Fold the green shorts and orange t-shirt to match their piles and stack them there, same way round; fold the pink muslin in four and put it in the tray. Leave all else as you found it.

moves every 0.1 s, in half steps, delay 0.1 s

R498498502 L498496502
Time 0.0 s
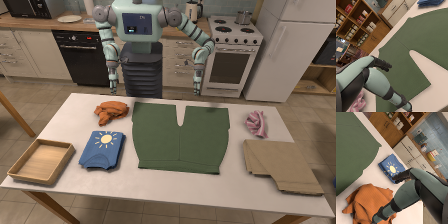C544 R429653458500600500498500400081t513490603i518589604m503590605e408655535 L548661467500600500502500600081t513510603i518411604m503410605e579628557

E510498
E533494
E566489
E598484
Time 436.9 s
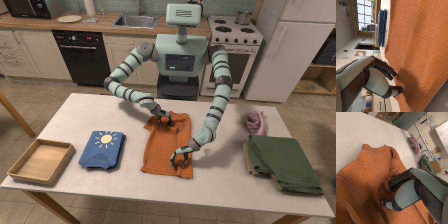C544 R500693422498599486600503508033t512517604i518562605m504562605e421653468 L517693354482580442598514489032t512483605i518438605m503438605e577630435

R484496503499500514500 L485498507497508510500
R484494501499500512500 L485496507495506511500
R484492503499502512500 L485492507495506509500
R486490503499502512500 L486488505497506508500
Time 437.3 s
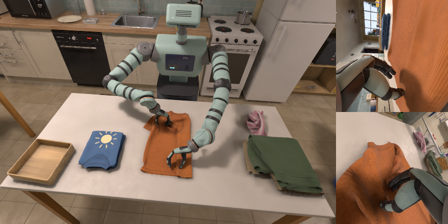C544 R496692422488598486599513507036t512515604i518564605m504564605e420649467 L513693355474576441597520483036t512485604i518437605m503436605e576634436

R492492503499502508500 L493492507499504506500
R498494502
L503496506
hold
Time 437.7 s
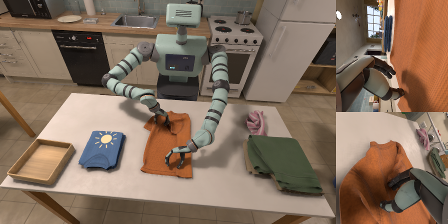C544 R495691422485598485598516506036t512515604i518564605m504564605e420648466 L512692355471575441596523481036t512485604i518437605m503436605e575636436

hold
hold
hold
L503494506
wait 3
R498486502 L503484510
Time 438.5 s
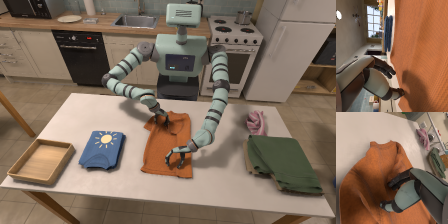C544 R495691422485598485598516506036t512515604i518564605m504564605e420648466 L512692355471575441596522481036t512485604i518437605m503436605e575636436

R496474502 L503470512
R496464502 L505456514
R498460502 L509446515t500503500i500497500m500497500
R498462500 L514444519504494502500
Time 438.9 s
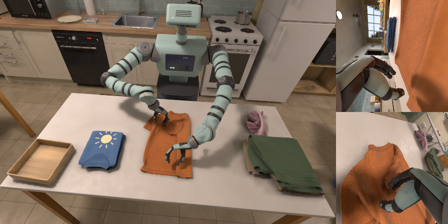C544 R494685422485598485598516506036t512515604i518564605m504564605e419643466 L513684357471575441596522482037t512485604i518436605m503436605e582626435

R500468498500504500500e503490494 L518446522510488503500
R505472493500506498500e507496493 L524448524514482505500
R509478489500506498500 L533452527516478505500
R512480483500506498500 L545456530517478507500
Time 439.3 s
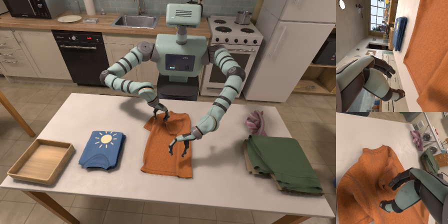C544 R495679420485598486599515502036t512515604i518564605m504564605e419641465 L518673361476580444596526497041t512488604i518434605m503433605e592613436

R514484481500508498500 L553460531517478507500
R516488478500506498500 L555466529516480505500
R518490476500506498500 L553474529516482505500
R514492481 L544482524512486503500
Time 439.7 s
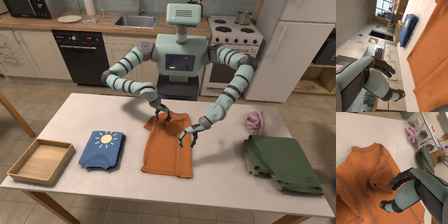C544 R498677415486598487599514497036t512515604i518564605m504564605e423640461 L530666368481585451594530516041t512488604i518434605m503433605e603602441

R511496487 L534488517508490501500
R505498493498502500500 L519494510
L505496506502498500500
hold
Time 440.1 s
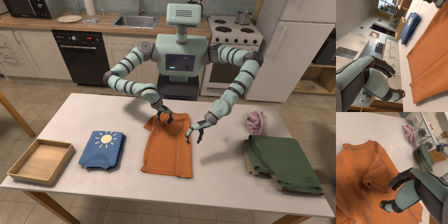C544 R500677413486598487599514496036t512515604i518564605m504564605e425640460 L534665370483587453593530521041t512488604i518434605m503433605e607599443

hold
hold
hold
L500498500
hold
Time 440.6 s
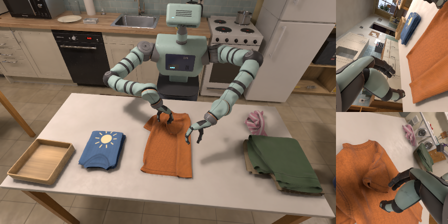C544 R500677413486598486599514496036t512515604i518564605m504564605e425640460 L534665370483587453593530521041t512488604i518434605m503433605e606599443

L498498500
hold
hold
hold
R495496490498500498500t500497500i500503500m500503500
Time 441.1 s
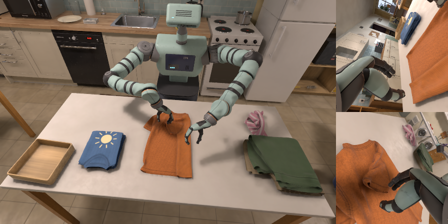C544 R500677413486598486599514496036t512515604i518564605m504564605e425640460 L534665370483587453593530521041t512488604i518434605m503433605e606599443

R486496475494500497500
R478498462489500493500
R471498450485500491500
R466498441483502491500
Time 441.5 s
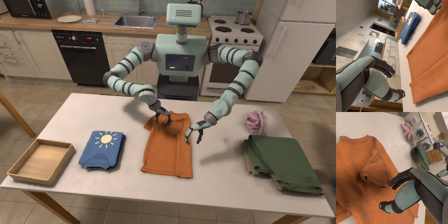C544 R496677406490598481599510495041t512512604i518566605m504567605e424642461 L534665370483587453593530521041t512488604i518434605m503433605e606599443

R466498435483502491500
R466498433481500490500
R468498433479500490500
R468498433479502490500
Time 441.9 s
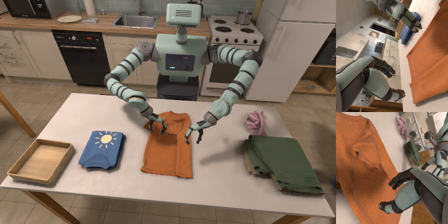C544 R489677391497595469600501494042t512512604i518566605m504567605e425646461 L534665370483587453593530521041t512488604i518434605m503433605e606599443

R468498433481502490500
R468500433481500492500
R470504430479500494500
R469514428480500498500
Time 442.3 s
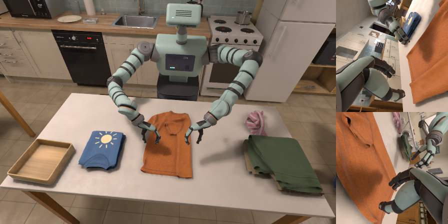C544 R482677375504590456600493495042t512512604i518566605m504567605e431649459 L534665370483587453593530521041t512488604i518434605m503433605e606599443

R472524430482500498500
R481530444484498497500
R491534463486500499500
R496532480
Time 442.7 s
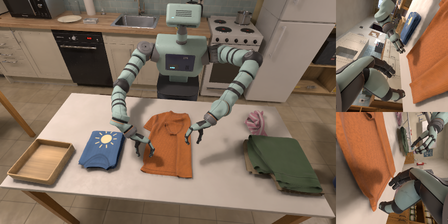C544 R477684360507584446599490497042t512512604i518566605m504567605e442650454 L534666370483587453593530521041t512488604i518434605m503433605e606599443

R499528494496500502500
R502514500
hold
R500496504
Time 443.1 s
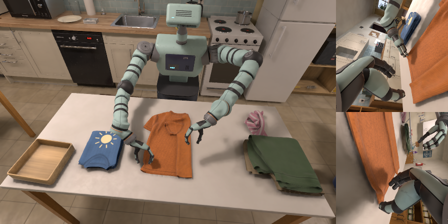C544 R476689358506583444600491497042t512512604i518566605m504567605e445651453 L534665370483587453593530521041t512488604i518434605m503433605e606599443

hold
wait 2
R499496506
R499494506
hold
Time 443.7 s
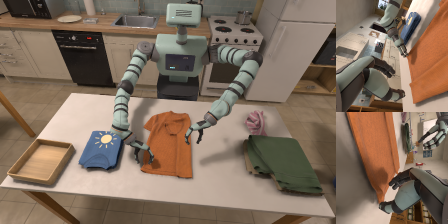C544 R476689358506583444600491497042t512512604i518566605m504567605e444651454 L534665370483587453593530521041t512488604i518434605m503433605e606599443

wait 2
L498498502
L480500504498498502500
L451506509496496504500
L421514517496492504500
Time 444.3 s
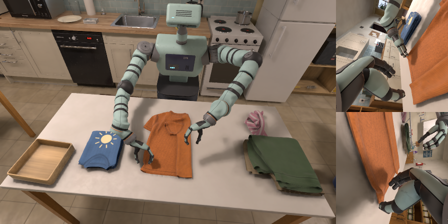C544 R476689358506583444600491497042t512512604i518566605m504567605e444651453 L531666370482586453592531522041t512488604i518434605m503433605e604601441

L394520528499488506500
L376526546505484508500e443566473
L371530564511480505500e438580476
L377532584516480503500e434590482
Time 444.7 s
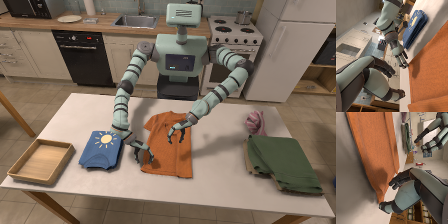C544 R476689358506583444600491497042t512512604i518566605m504567605e444651453 L507672377484587453588534532041t512488604i518434605m503433605e592614436

L389526601522480500500e433594490
L406522613528484495500e436596498
L428514615531488491500e440592505
L450506609533494489500e447584513
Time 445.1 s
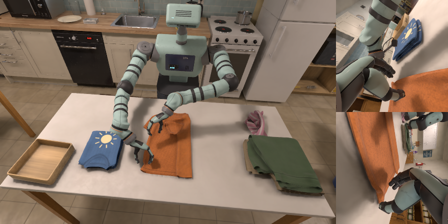C544 R476689358506583444600491497042t512512604i518566605m504567605e444651453 L484678399491594468583524549041t512488604i518434605m503433605e579633435

L469498595531500489500e455570518
L483492576523502490500e463556517
L491492555517504492500e473540514
L497494532510502495500e483524510
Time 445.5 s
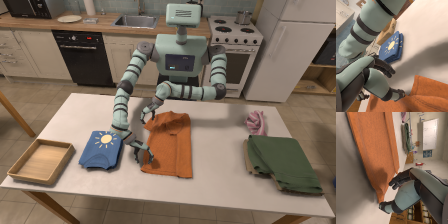C544 R476689358506583444600491497042t512512604i518566605m504567605e444651453 L477678419499599489584507553041t512488604i518434605m503433605e571646439

L499496512504500498500
hold
L502496502
hold
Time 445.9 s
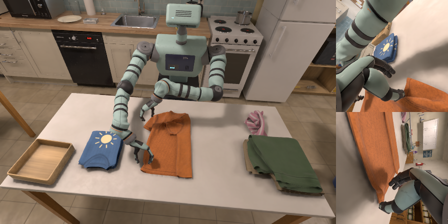C544 R476689358506583444600491497042t512512604i518566605m504567605e444651453 L477678421501600492585504553041t512488604i518434605m503433605e570647439

hold
hold
hold
L504496502
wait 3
L498502498500504500500
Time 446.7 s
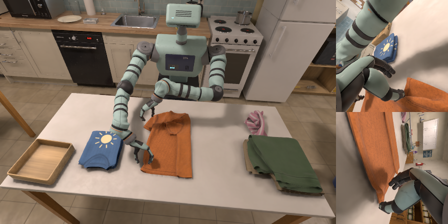C544 R476689358506583444600491497042t512512604i518566605m504567605e444651453 L477678421501600492585504553041t512488604i518434605m503433605e570647439

R503496506 L496508496500506500500
R505498506 L492512497500508500500
R504500504 L489516495500510502500
R506502503 L489520493500512502500
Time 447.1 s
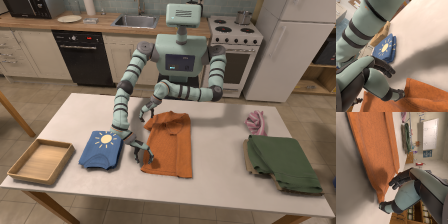C544 R476689358506583444600491497042t512512604i518566605m504567605e444651454 L475681420500600492587503548041t512488604i518434605m503433605e569648440

R506502503 L489524493498512500500
R504504504 L491526495498514500500
R504504504 L494526497500514500500
R504506504 L498526498500510500500
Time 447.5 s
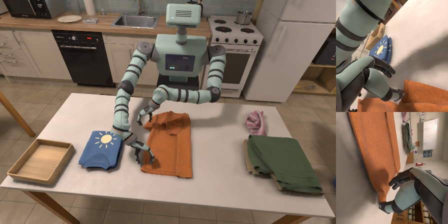C544 R477691358506583444600491497042t512512604i518566605m504567605e445652453 L473687418499600492592504539041t512488604i518434605m503433605e567651441

R506508501498500500500 L500526502500508502500
R506510501 L502524502
R504510504 L502522502
R502508504 L502518502
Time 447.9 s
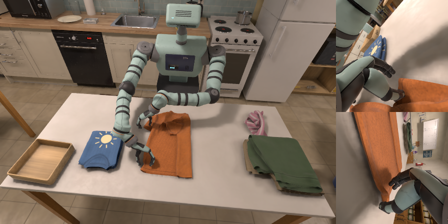C544 R478694357506582443600491497042t512512604i518566605m504567605e447652453 L472693418499600493594504535041t512488604i518434605m503433605e567655443

R502506504 L502512502
hold
Rt502500500 L502502502
Lt501501500
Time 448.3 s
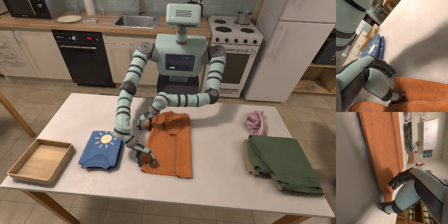C544 R478695357506582443600491497042t511512604i518566605m504567605e449652453 L472695418499600493594504535041t512487604i518434605m503433605e567655443

Rt503500501
Rt503503501i500498500m500498500 Lt501498500i500502500m500502500
R504500504t502507500i500496500 L504500502t501494500i500503500
R506500503t503517497i500490499m500495499 L506500501t501498500i500502500m500502500
R506500503t504527493i500484497m500492498 L506500501t501495500i500503500m500502500
R506498503t504528491i500482495m500490497 L506500501t502486498i500509499m500505499
